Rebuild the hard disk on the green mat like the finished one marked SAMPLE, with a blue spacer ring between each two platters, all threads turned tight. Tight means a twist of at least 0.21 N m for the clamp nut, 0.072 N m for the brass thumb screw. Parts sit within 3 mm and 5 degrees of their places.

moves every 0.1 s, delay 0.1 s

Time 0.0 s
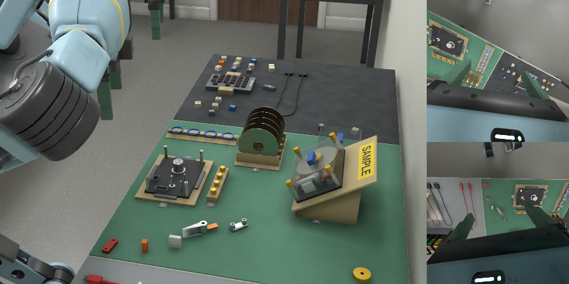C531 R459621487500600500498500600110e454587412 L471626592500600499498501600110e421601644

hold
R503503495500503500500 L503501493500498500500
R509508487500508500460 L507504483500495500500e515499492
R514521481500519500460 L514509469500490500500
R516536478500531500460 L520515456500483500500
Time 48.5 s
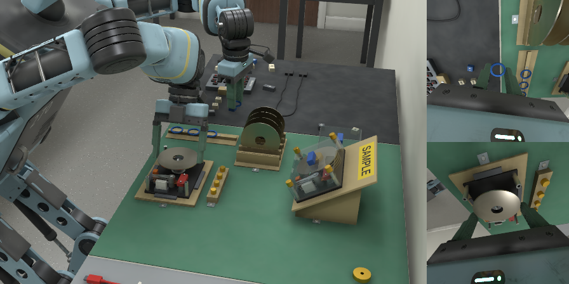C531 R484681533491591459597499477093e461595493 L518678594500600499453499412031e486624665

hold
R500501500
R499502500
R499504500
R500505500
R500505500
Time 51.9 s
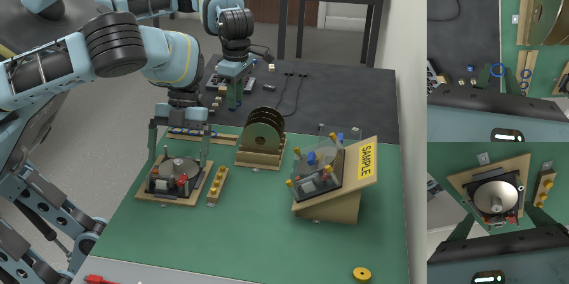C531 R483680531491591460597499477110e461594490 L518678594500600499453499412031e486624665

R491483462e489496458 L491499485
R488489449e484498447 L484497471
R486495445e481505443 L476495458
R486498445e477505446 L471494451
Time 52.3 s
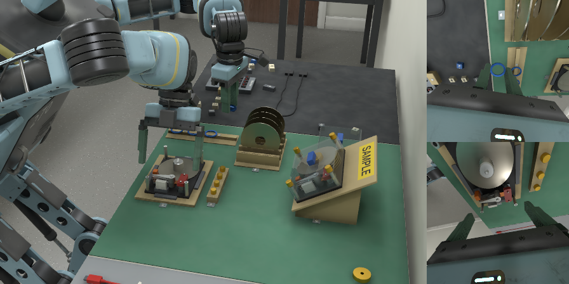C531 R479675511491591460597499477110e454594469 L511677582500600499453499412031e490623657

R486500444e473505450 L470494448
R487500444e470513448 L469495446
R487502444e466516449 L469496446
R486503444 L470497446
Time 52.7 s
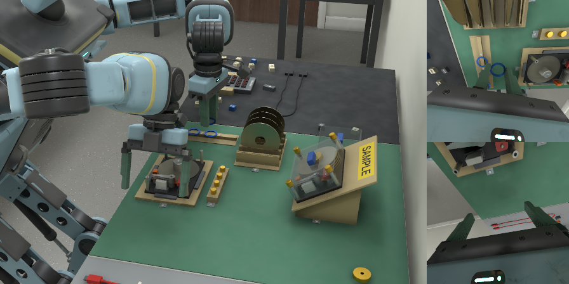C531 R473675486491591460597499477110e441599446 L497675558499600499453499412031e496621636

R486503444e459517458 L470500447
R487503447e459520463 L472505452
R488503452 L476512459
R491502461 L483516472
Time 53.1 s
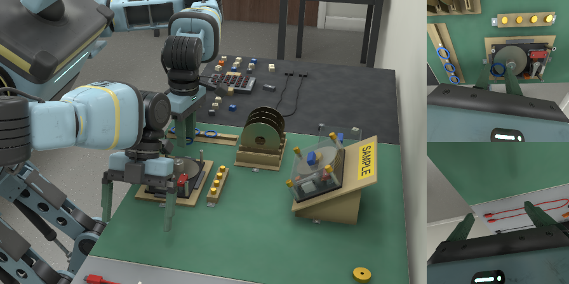C531 R468676463491591460597499477110e423606429 L485677537499600499453498412031e497621614

R494501473 L492518487
R496500485 L498514496
L500507500
hold
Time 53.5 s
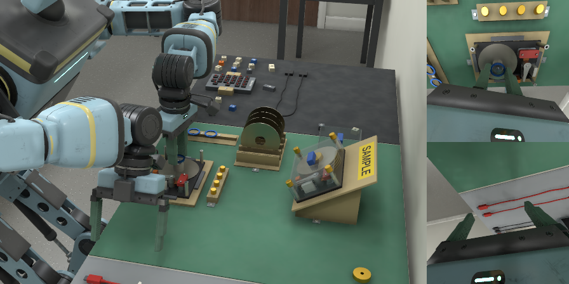C531 R466677455491591459597499477110e416608425 L483683533499600498453498412031e497624610

hold
hold
L501501500
L501502500
L501504500
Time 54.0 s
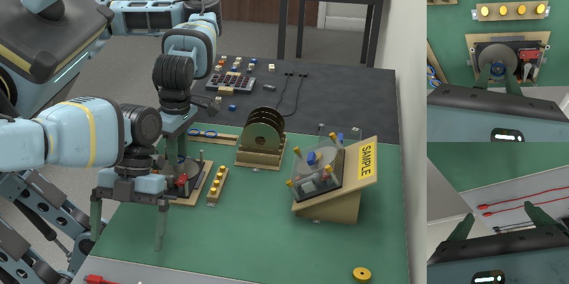C531 R466677455491591459597499477110e416608425 L483683533499600498453498412031e497624610

L500505500
L500505500
L500506500
L500506500
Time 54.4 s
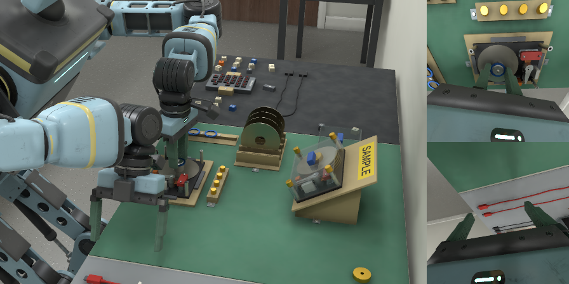C531 R466677455491591459597499477110e416608425 L483685533499600498453498412031e497626610

L500505500
L500505500
L500506500
L500506500
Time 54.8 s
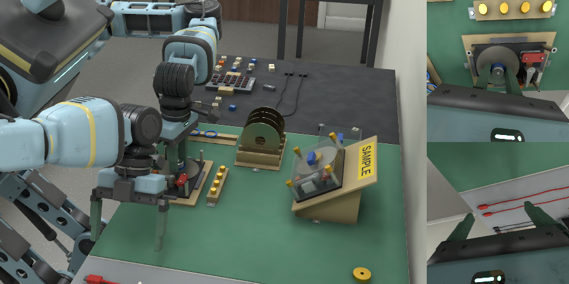C531 R466677455491591459597499477110e416608425 L483688533499600498453498412031e497627610

L500505500
L500503500
hold
hold
L500500500
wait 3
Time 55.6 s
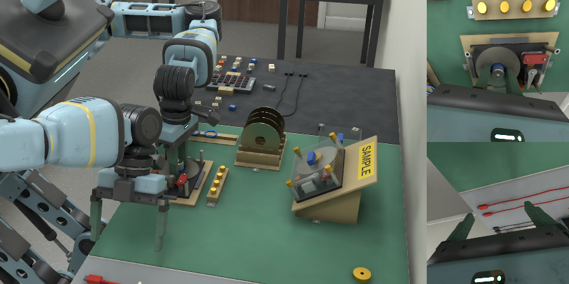C531 R466677455491591459597499477110e416608425 L483689533499600498453498412031e497628610

R508500509503500499500 L500501500500500500510
R517500519508500498500 L500502500
R528499531515500497500
R537497540521500495500 L500500500
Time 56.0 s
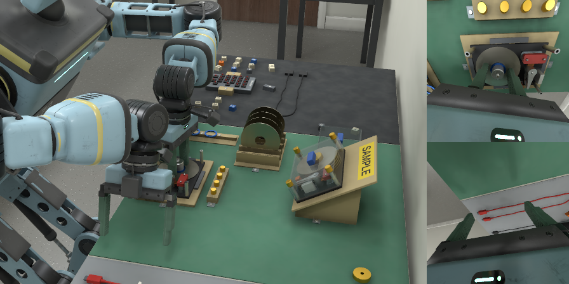C531 R473676463493595471597500477110e421608427 L483689533499600498453498412041e497628610

R542496546527500493500e514503506 L500493500
R544495548532500492500 L501484501
R545493549535500491500 L502477505
R545493550537500490500 L505474511
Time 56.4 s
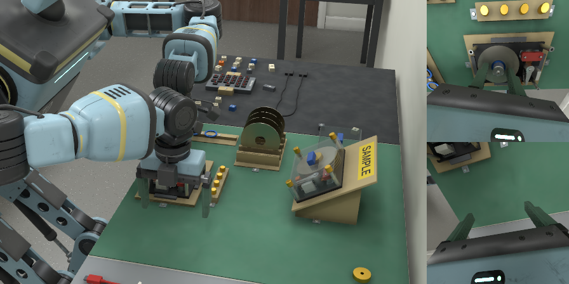C531 R491674484504599516597500477110e427613430 L483683534499600498453498412041e497625611

R545492549537500490500e512526502 L512477526
R545491549537500491500e515530505 L517481540
R544490549535500491500e519535509 L521488548
R543491549534500491500e522538514 L522495551
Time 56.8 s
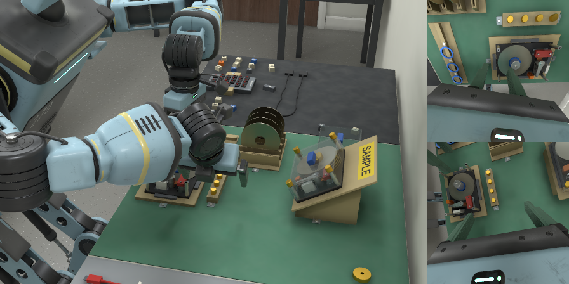C531 R510670506515575564597500478110e435625433 L490675550499600498453498412041e497621628

R540493548530500492500 L522502551
R536498547525501493500 L521509549
R528507547517501495500 L519516543501500500500
R519514546510501497500 L515520534
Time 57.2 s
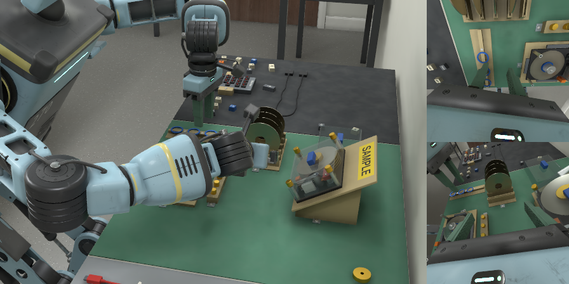C531 R525670527520546587597500478110e446641443 L499678571500600498453498412041e493624649

R513517543 L508520520
R510519540 L503517508
R507515531500500500500e515504521 L501510501
R505511521
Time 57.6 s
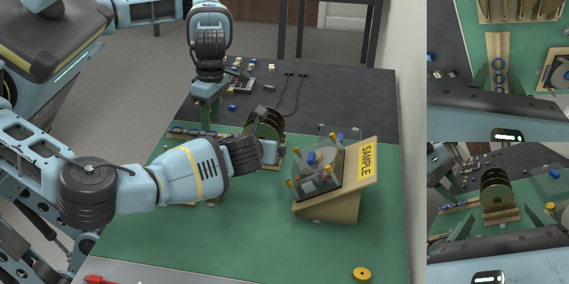C531 R530677544520542588597500477110e454646454 L502685576500600499453499412041e492628654

R503504509
hold
hold
R501503507 L500505499
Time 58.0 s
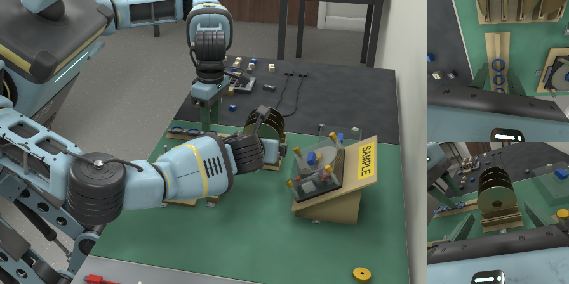C531 R531678546521542588597500477110e455647456 L502685576500600499453499412041e492628653

R503507514 L499511499e500502500
R504508516 L499513500
R503506513 L500511500
R501504507 L500507500
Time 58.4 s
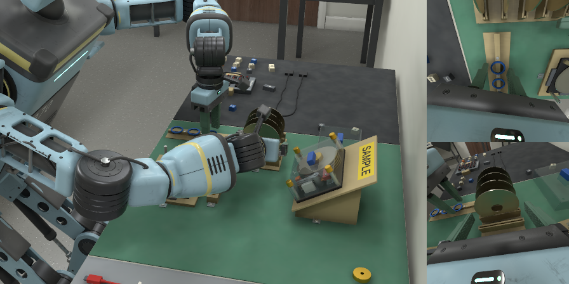C531 R532681552521542588597500477110e457648461 L501690576500600499453499412041e492630653

R501501502
hold
R500500500500500500460 L500500500500500500487
R500500500500500500460
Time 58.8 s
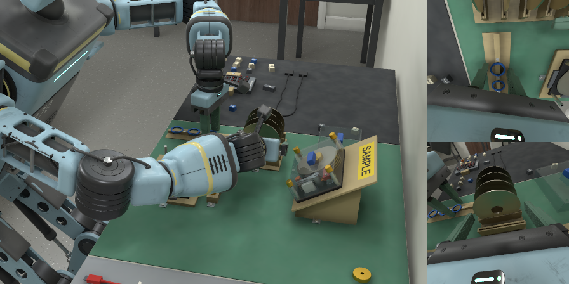C531 R532681553521542588597500477109e457648461 L501691576500600499453499412039e492630653

R500500500500500500460
R500500500500500500460
R500500500500500500490
R500500500500500500490 L500500500500500500496
R500500500500500500490
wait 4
R500491500 L500488500500500500490
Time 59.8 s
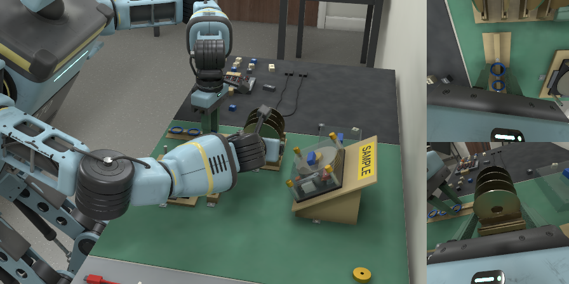C531 R532682553521542588597500477093e457648461 L501691576500600499453499412032e492630653

R500482500 L501477501
R499476500499500500500 L502473509
R496475499496500501500 L504475519
R484476495486500503500 L507484534
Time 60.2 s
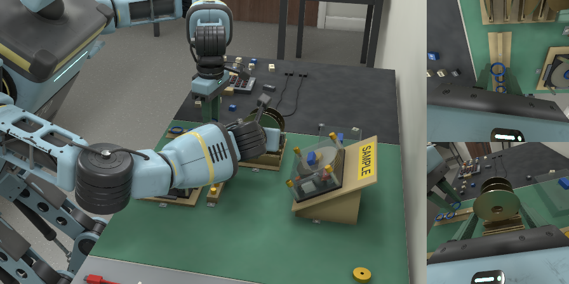C531 R531672553521545587597500477093e458641459 L503680580500600499453499412031e490625657

R469482491475500506500 L508493543
R458491487465499509500e498427500 L507499538
R452499482457499511500e498426517 L505500526e488498519
R452505479454500511500e499431532 L502500512
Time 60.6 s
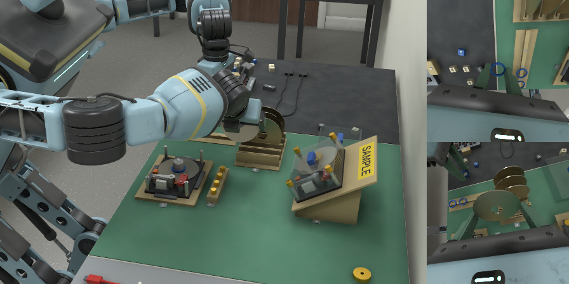C531 R515668547513582556597500478093e457611460 L506678596500600499453499412031e483625670

R453507478453500511500e501440546
R453509478454500512500e502453554
R452511478455500512500e506472555
R456517481460500510500e510493548
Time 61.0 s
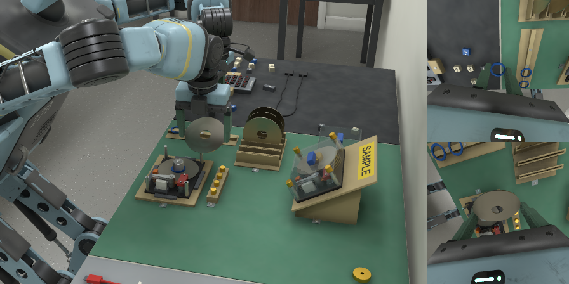C531 R494671537498600491597499477093e457591480 L506678597500600499453499412031e483625671

R464521485468500508500
R477522491480500505500
R491518497491499503500
R498510499
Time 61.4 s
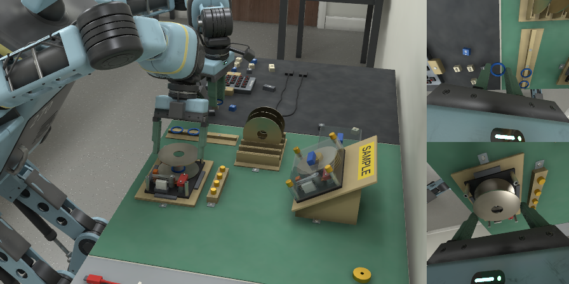C531 R484680533492591459597499477093e461593493 L506678597500600499453499412031e483625671

hold
hold
hold
R500501501
R500502500
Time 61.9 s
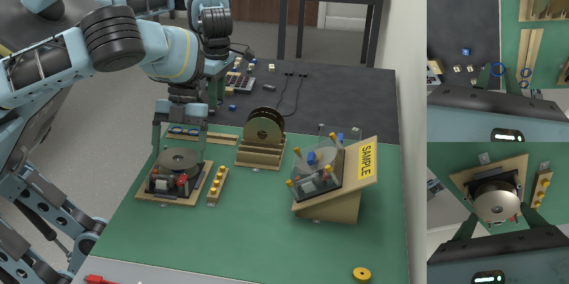C531 R484681533491591459597499478093e461594493 L506678597500600499453499412031e483625671

R500503500
R500504500
R500505500
R500505500
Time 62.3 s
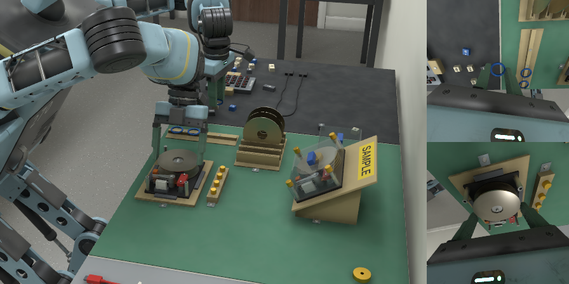C531 R484683533491591459597499478093e461595494 L506678597500600499453499412031e483625671

R500505500
R500506500
R500506500
R500506500
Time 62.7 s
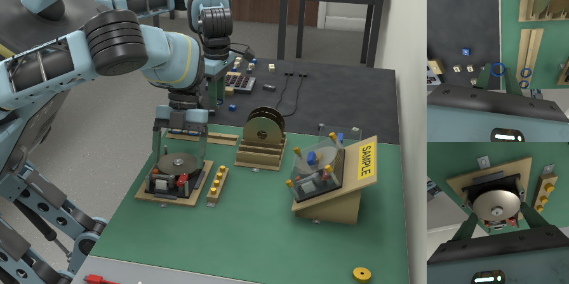C531 R484685533491591459597499478093e462596494 L506678597500600499453499412031e483625671

R500505500
R500505500
R500504501
hold
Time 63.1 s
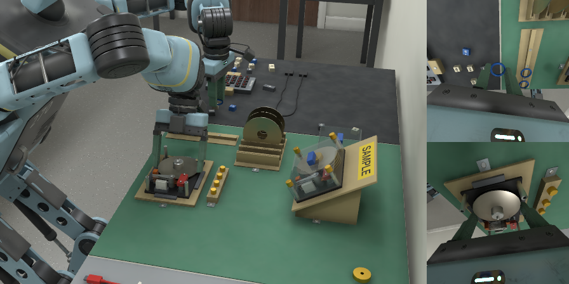C531 R484687533491591459597499478093e463598494 L506678597500600499453499412031e483625671

hold
R500500500
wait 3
R500500500500500500517
hold
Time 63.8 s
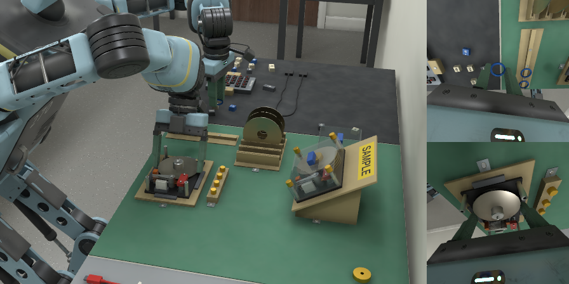C531 R484687533491591459597499478093e463598494 L506678597500600499453499412031e483625671

hold
hold
hold
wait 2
R500494500
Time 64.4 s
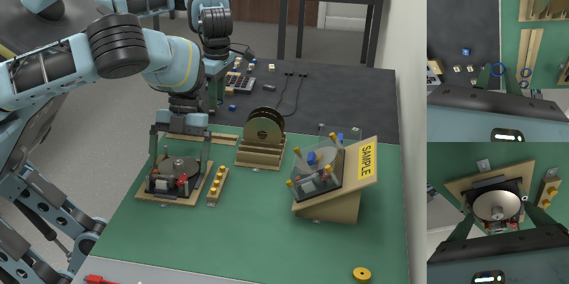C531 R484687533491591459597499478110e463598494 L506678597500600499453499412031e483625671

R500485500
R498479496
R497477489e493489485
R494480474e492495468 L497500492
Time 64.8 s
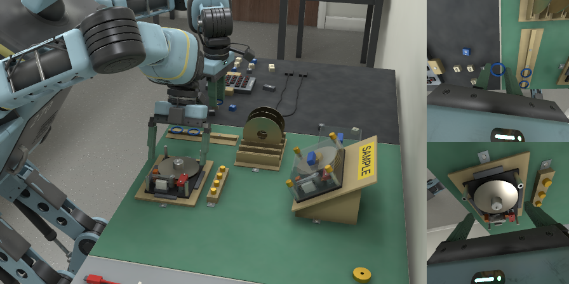C531 R483679531491591459597499478110e460593490 L506678597500600499453499412031e483625671

R490485458e489500452 L493499480
R488492448e485504444 L488497464
R487496444 L484495453
R486499443e476507446 L481494446
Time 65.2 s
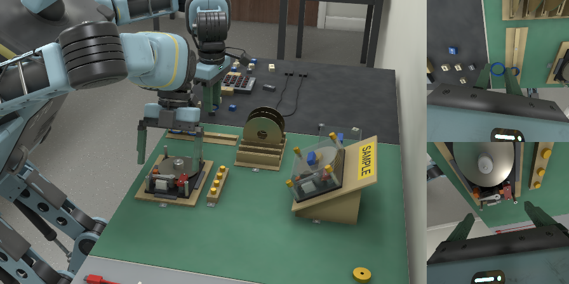C531 R479674509491591459597499478110e454594467 L501677582500600499453499412031e489623659

R486500445e473512447 L480494445
R486502445499501500500 L479495444
R487502444 L479496444
R487503444e462519454 L480498444e506494444
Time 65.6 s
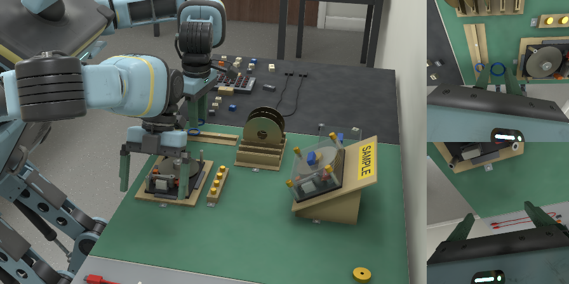C531 R473675484491591459597499477110e440598445 L492675557499600499453499412031e497622635

R486504444 L480501445
R487504448 L482507452
R489502455 L486514461
R491501466e471518480 L492517476
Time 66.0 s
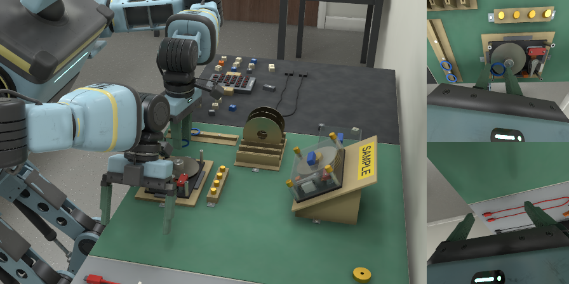C531 R467676461491591459597499477110e422606429 L484678536499600499453499412031e497622613

R494501477 L496517490
R497501488 L500512498
R500500496
hold
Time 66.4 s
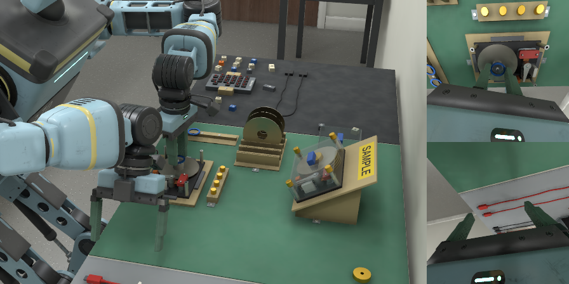C531 R466677455491591459597499477110e417610425 L483683533499600499453498412031e497625610

R500500500
hold
L500501500
L500502500
L500503500
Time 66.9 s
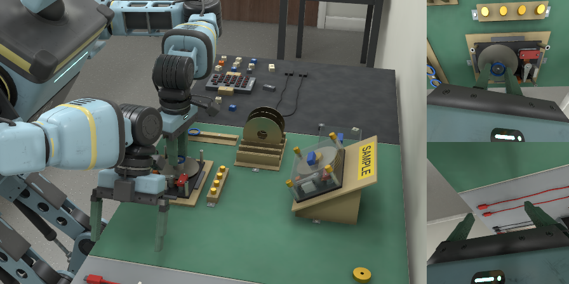C531 R466677455491591459597499477110e417610425 L483683533499600499453498412031e497625610

L500505500
L499506500
L500506500
L500505500
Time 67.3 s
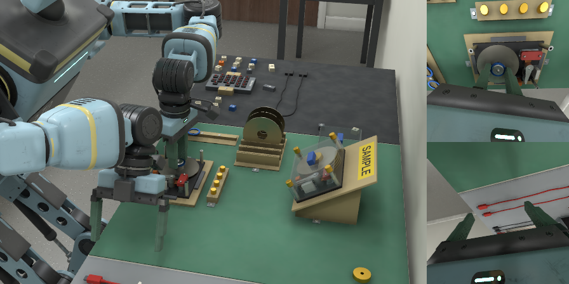C531 R466677455491591459597499477110e417610425 L483685533499600499453498412031e497626610

L500505500
L500505500
L500505500
L500504500
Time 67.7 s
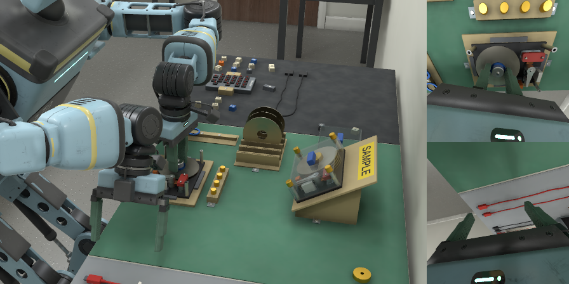C531 R466677455491591459597499477110e417610425 L483688533499600499453498412031e497627610

hold
hold
R508500510504500499500 L500502500500500500510
R517499521508500498500
R529499534514500497500
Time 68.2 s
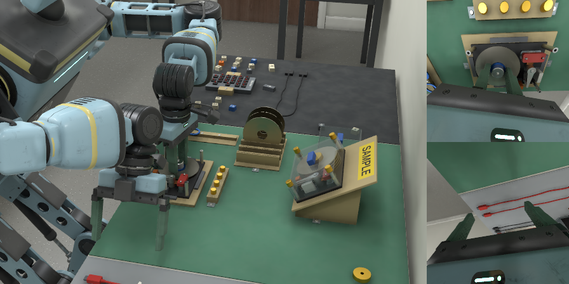C531 R468677458492592462597499477110e420610426 L483688533499600498453498412041e497628610

R538498544521500495500e520499510 L500500501
R542496549527499493500e516502508 L500493500
R544494552531499492500 L500484501
R544494553534500492500 L501477505
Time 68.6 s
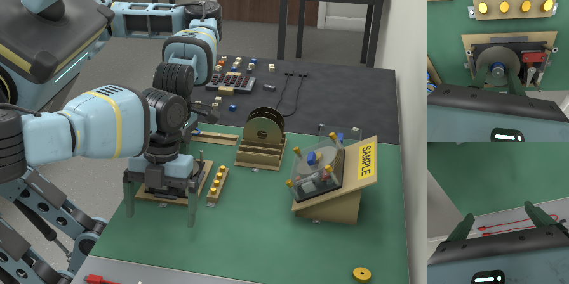C531 R484675477499600495597500477110e428611430 L483686533499600498453498412041e497626610

R545493553537500491500 L502474512
R546492553537500490500e513525503 L505477527e502485529
R545491553536500490500e516528507 L507482542e502488544
R544491553535500491500e520534511 L509490552e500495553
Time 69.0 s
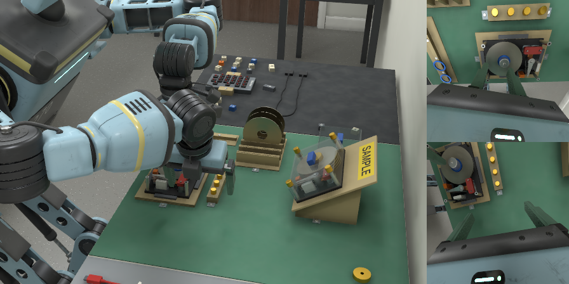C531 R504672501511588547597500478110e435622433 L484675542499600498453498412041e497620622

R543492552534501492500e523539516 L510497554e497500555
R542493552531501492500 L509503554
R538496551526501493500 L509509552
R529504549518500495500 L508517546
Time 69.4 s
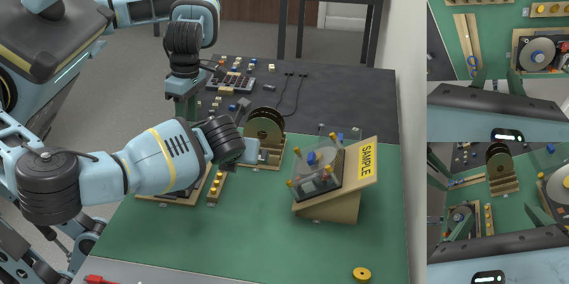C531 R522669524519555581597500478110e446639442 L488675565500600498453498412041e494622646

R521512548511500497500 L506522536
R516518546505501498500 L503521520
R512520542 L501517508
R508516532e513506523 L500509502
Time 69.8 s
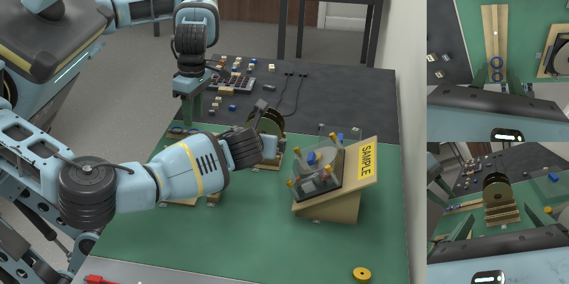C531 R530674545520542588597500477110e455648456 L491683579500600498453498412041e491627657

R505511522e509503516 L500503500
R502505511e504502508
Re501501502
hold
